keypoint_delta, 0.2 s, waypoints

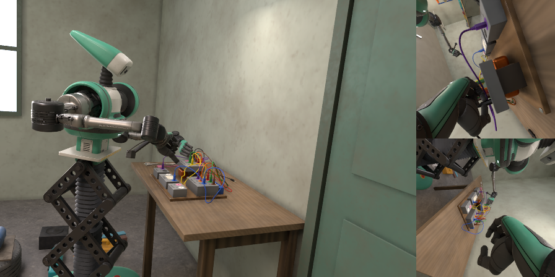R -90 284 1189, 65 68 35, -38 -11 92, 10, tips 17 30 106, 17 65 108, 6 43 74, -10 40 66, -21 39 60. L -35 425 1886, 88 37 -29, 30 5 95, 0, tips 14 -37 105, 18 -57 109, 6 -44 66, -10 -42 58, -22 -40 53. Base. Camera 545, 2 16 99, 100 -9 0

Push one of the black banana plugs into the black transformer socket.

R500500500502501496499500504t500499500i500500499m500500500r500500499l500500500 L500501500504500510498499491t503509503i499491499m500501507r500501504l501501506
